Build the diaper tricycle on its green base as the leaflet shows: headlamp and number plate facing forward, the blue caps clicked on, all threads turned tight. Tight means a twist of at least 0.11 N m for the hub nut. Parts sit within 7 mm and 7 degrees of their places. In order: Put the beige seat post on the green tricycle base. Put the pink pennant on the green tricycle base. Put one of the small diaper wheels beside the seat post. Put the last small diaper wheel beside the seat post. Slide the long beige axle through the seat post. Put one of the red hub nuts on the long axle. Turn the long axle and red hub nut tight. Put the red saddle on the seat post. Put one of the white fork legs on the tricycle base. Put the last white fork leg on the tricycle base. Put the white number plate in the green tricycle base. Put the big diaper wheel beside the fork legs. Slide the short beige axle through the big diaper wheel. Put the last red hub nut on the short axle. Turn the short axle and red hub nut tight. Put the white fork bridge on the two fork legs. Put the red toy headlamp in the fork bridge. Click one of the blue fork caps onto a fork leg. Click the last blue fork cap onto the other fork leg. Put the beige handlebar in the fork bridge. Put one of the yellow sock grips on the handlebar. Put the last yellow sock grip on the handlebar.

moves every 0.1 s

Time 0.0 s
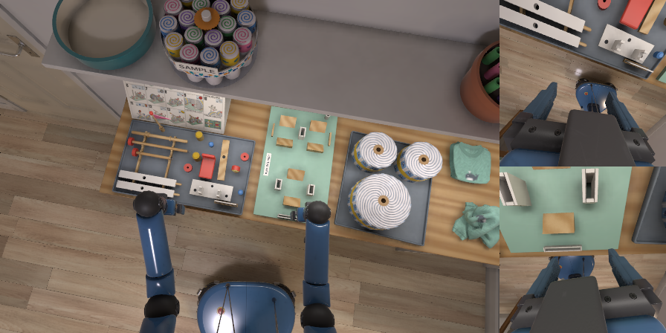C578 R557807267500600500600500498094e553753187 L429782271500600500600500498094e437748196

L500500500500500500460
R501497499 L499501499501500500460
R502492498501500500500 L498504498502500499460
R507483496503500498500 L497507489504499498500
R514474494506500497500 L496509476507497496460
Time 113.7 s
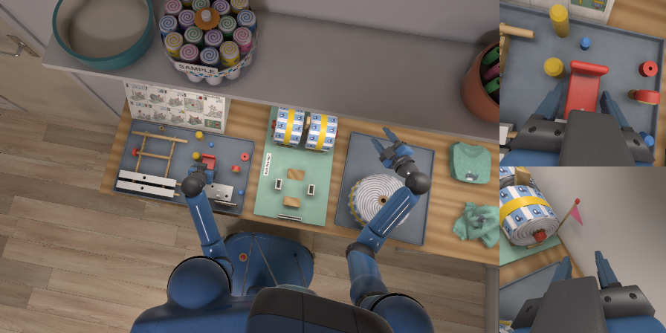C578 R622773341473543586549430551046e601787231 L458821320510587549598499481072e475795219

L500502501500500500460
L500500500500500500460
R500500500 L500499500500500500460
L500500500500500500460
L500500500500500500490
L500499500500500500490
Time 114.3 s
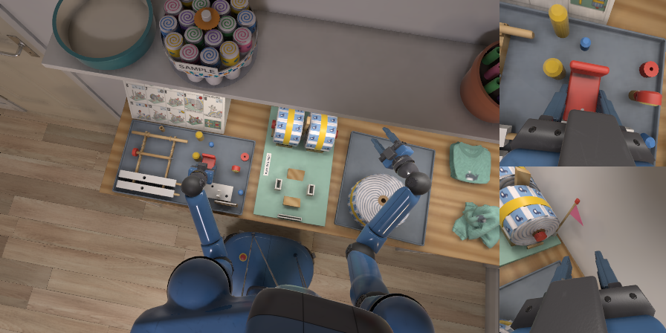C578 R622773340473543586549430551046e601787231 L458822320510587549598499481055e475795219

L500496500500500500490
L500492500
L500486500
L500482500
L501478501
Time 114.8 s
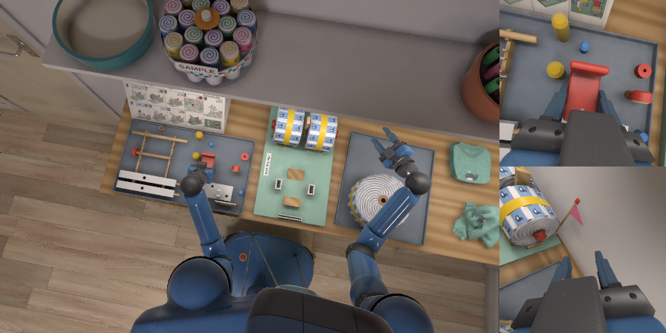C578 R622773340473543586549430551046e601787231 L458816320510587549598499481055e475795221

L506476502
L518474506
L532473511
L543472515
L550472518
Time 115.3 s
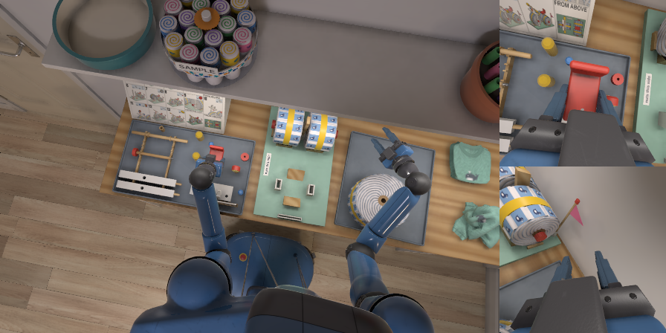C578 R622773340473543586549429551046e601787231 L471802325510587549598500481055e474794230

L553473519
L554474519
L554475519
L554476519500499500500
L555477519
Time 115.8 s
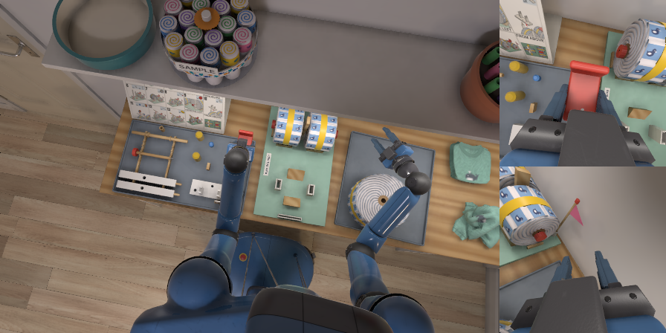C578 R622773340473543586549429551046e601787231 L500788336509587549598500482055e481790249

L555478519
L555479519
L555479520
L555480520
L556481519
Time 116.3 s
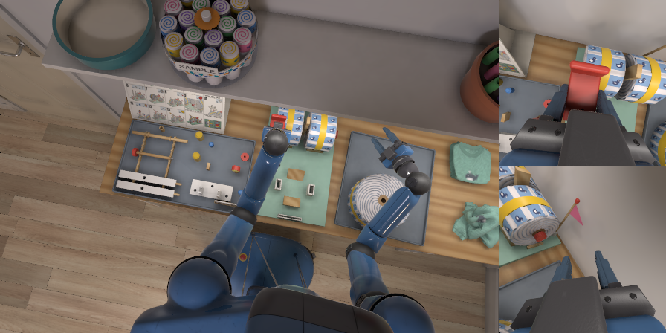C578 R622773340473543586549430551046e601787231 L528778346509587549598500482055e498779266

L556484519
L553486519
L543491515
L531496511
L519501507
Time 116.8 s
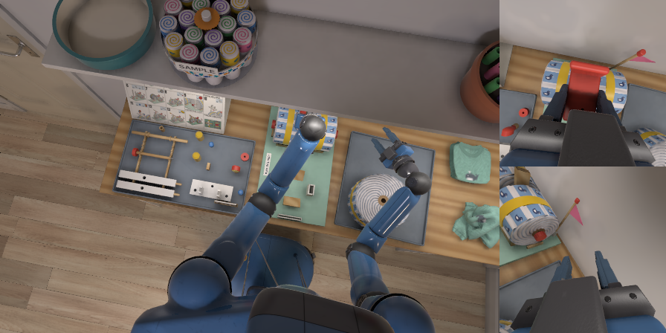C578 R623773340473543586549430551046e601787231 L555771355509587549598500482055e513766274

L510505504
L503504502500499500500
L500501500
hold
hold
hold
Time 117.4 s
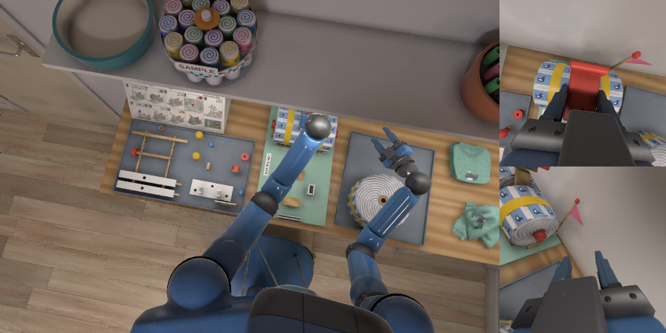C578 R622773340473543586549430551046e601787231 L559772357508587549599500483055e515765275

L499502499
L498505498500500499500
L499506498
L499507498
L500511499
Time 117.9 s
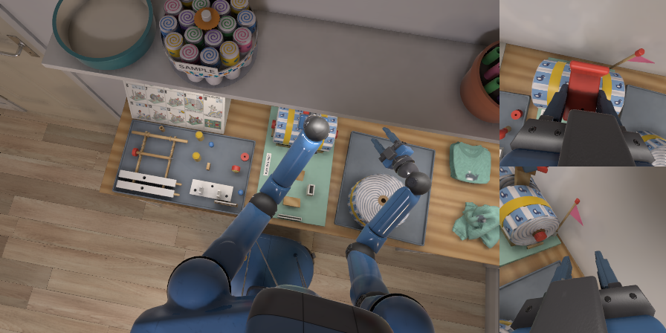C578 R622773340473543586549430551046e601787231 L559775356509587549599499483055e514767273

L500513499
L500510500
L500505500
L500502500
hold
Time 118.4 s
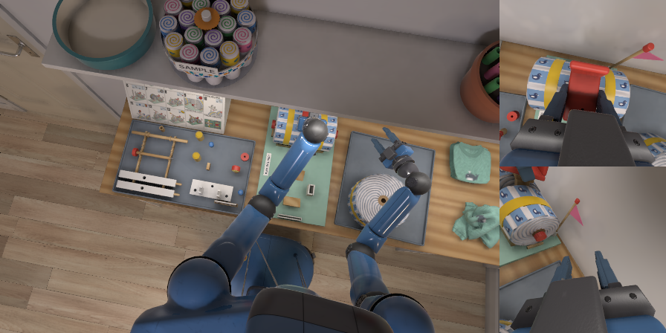C578 R622773340473543586549430551046e601787231 L559780356509587549599499483055e513769272

hold
hold
L500499499500500500517
hold
hold
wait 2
